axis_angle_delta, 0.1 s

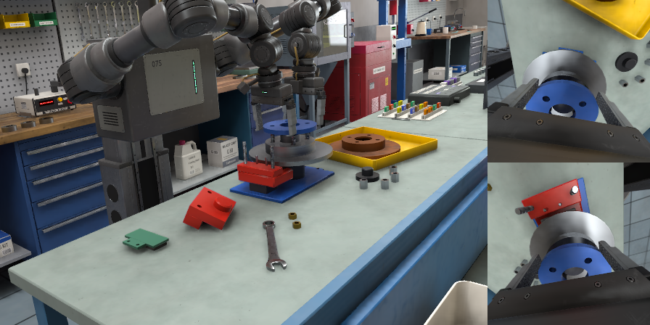R 423 88 165, 0 10 -99, -100 9 1, 110. L 433 207 166, -1 -10 -99, 100 -7 0, 110. Base. Camera 1210 -950 459, -63 72 -29, 76 64 -7

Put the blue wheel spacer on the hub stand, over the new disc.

right position: 0.0 0.5 0.2; rotation: 0.91 -0.32 0.24 1.4; gripper: 11.0
left position: -0.1 -0.5 0.1; rotation: -0.81 0.19 -0.56 1.4; gripper: 11.0
base: 0.0 0.0 0.0
